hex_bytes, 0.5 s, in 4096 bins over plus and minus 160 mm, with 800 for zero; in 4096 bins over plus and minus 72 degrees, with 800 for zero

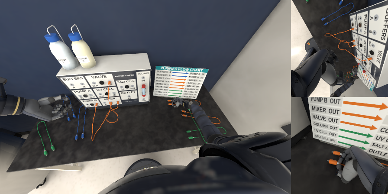R 249 760 510, -52 85 4, 8 0 100, 0, tips 18 35 106, 19 52 108, 6 43 73, -10 40 65, -21 39 59. L -335 358 253, 82 27 51, 27 -96 6, 21, tips 17 -22 107, 17 -72 108, 7 -43 74, -10 -41 66, -21 -40 59. Base. Head -16 52. Camera 763, 0 78 62, 100 0 0

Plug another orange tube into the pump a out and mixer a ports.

8318097B8800800800FF37FB7E480A7FD80D8088018027CC8017FF7CD80D8007E1800800800800800800C79800800800800800800800800800800800800800800800800800800800800
